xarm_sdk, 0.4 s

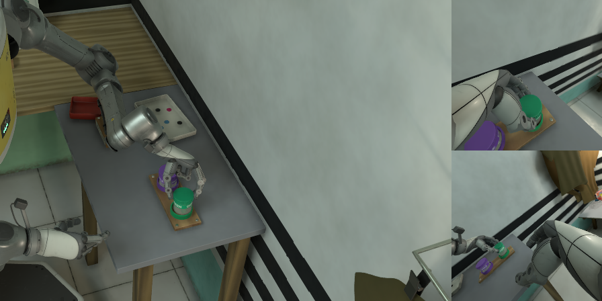R 327 -146 933, 45 78 -44, 87 -50 0, 44, tips 12 9 134, 16 93 136, 7 47 80, -11 43 71. L 560 29 880, 7 -45 -89, -99 -17 0, 49, tips 13 -18 134, 26 -83 135, 7 -83 135, -11 -46 60. Camera 454 -1177 2162, 12 73 -67, 99 -6 12
right.set_servo_cartesian([326.6, -146.3, 933.4, 179.9, -64.2, 60.2])
right.set_gripper_position(365)
right.move_thumb(11.8, 9.0, 134.0)
right.move_index(16.5, 92.5, 135.7)
right.move_middle(6.8, 46.8, 80.2)
right.move_ring(-10.6, 43.4, 71.0)
left.set_servo_cartesian([560.4, 29.3, 880.4, 179.8, -26.9, -80.1])
left.set_gripper_position(402)
left.move_thumb(13.1, -17.5, 134.1)
left.move_index(25.5, -82.9, 135.2)
left.move_middle(6.7, -82.5, 135.0)
left.move_ring(-11.1, -46.3, 59.9)

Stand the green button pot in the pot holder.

right.set_servo_cartesian([326.6, -146.1, 933.4, 179.8, -64.1, 60.3])
right.move_thumb(11.6, 8.7, 133.6)
right.move_middle(6.8, 46.8, 80.3)
right.move_ring(-10.6, 44.0, 70.5)
left.set_servo_cartesian([559.9, 29.0, 867.1, 179.8, -26.9, -80.1])
left.set_gripper_position(281)
left.move_thumb(12.1, -39.6, 129.1)
left.move_index(24.6, -71.9, 134.2)
left.move_middle(6.6, -73.3, 132.9)
left.move_ring(-11.0, -45.4, 60.5)
